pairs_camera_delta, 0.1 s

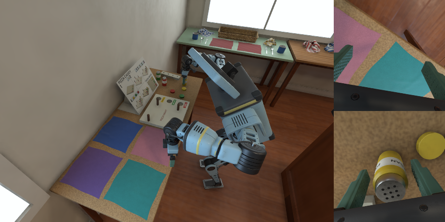R 166 -280 1602, -2 73 69, -31 65 -69, 66. L 23 223 888, -3 72 69, 4 69 -72, 110. Base. Camera 1749, 3 -72 -69

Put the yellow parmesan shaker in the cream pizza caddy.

R: position x=-1 y=-1 z=-1 rotation rx=+0.0 ry=+0.0 rz=+0.1 grip=-14 | base forward=+0 left=+0 turn_left=+0.0
